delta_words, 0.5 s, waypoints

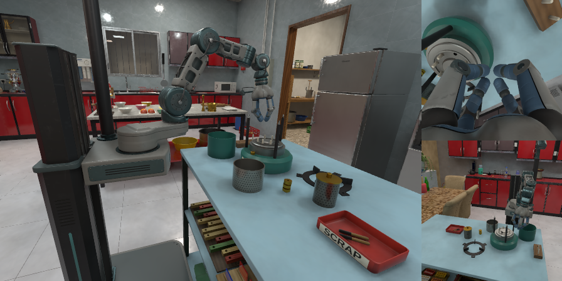R 267 175 976, 15 99 -8, 92 -11 39, 17, tips 0 -18 157, 17 0 157, 0 18 157, -18 0 157. Base. Camera 374, 1 29 96, 100 -2 0

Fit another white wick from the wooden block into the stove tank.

R left 48 down 93 away 157 tipaway 4 ccw 2 tipleft 8t500500500i500500500m500499500r501500500 B500500500
